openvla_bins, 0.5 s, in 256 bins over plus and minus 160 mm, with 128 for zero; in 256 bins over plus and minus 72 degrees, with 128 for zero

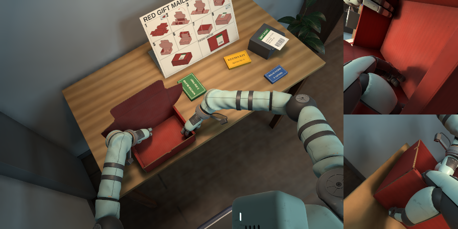R 77 76 1079, -4 46 89, -86 44 -27, 6, tips 13 30 104, 18 48 104, 4 49 105. L -126 99 1093, -16 21 97, -84 48 -24, 44, tips 12 -11 104, 17 -66 105, 3 -68 105. Base. Camera 1811, -12 -42 -90

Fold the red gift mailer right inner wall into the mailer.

113 105 135 130 130 125 25 127 123 130 128 131 129 128 130 128 115 109 135 128 127 127 143 128 128 128 129 127 128 128 128 128 128 128 128
